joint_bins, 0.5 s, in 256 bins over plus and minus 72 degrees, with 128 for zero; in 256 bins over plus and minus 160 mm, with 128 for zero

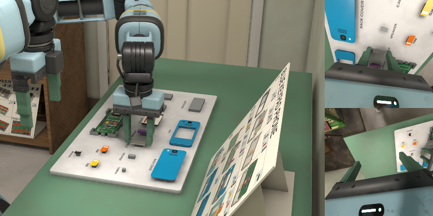R joints 150 48 -89 123 -62 98 -103, 388 -191 1018, 0 0 -100, 0 100 0, 110. L joints 128 22 -100 98 -86 81 -15, 503 61 833, 0 0 -100, -100 0 0, 43. Torso joints 325. Base. Camera 832 -1027 1468, -22 87 -44, 97 25 1

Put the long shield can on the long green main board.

128 128 128 128 128 128 128 255 128 128 128 128 128 128 128 73 128 128 128 128
